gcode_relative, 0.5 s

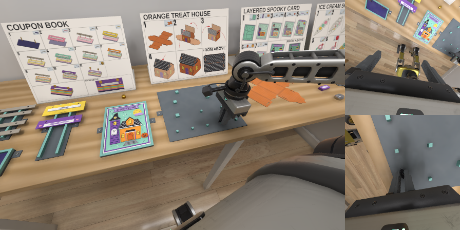R 311 -348 23, 0 0 -100, 97 -23 0, 11. L 362 178 454, 0 0 -100, 0 -100 0, 110. Base. Head -27 48. Camera 110 -36 407, 59 -30 -75, -46 -89 0

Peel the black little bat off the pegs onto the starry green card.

T1 G91 G1 X5.8 Y7.0 Z11.5 A0.0 B0.0 C0.0 S0.0
